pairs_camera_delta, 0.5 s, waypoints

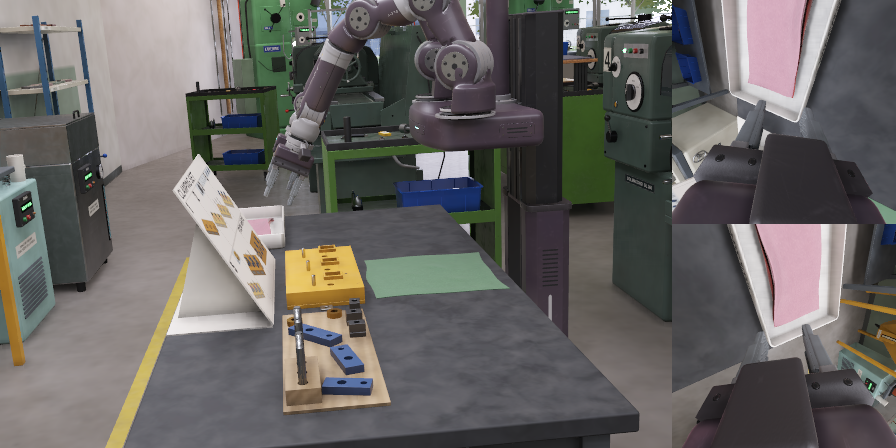R -156 -118 2117, -37 91 20, -93 -35 -15, 50. L -143 -70 1924, -38 91 19, 92 35 15, 50. Base. Camera 506, -6 -97 -24

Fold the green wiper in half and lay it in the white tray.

R: position x=+1 y=-12 z=-3 rotation rx=-0.3 ry=+0.0 rz=+0.1 | L: position x=+1 y=-12 z=-3 rotation rx=+0.3 ry=-0.6 rz=-0.5 | base forward=+0 left=+0 turn_left=+0.0
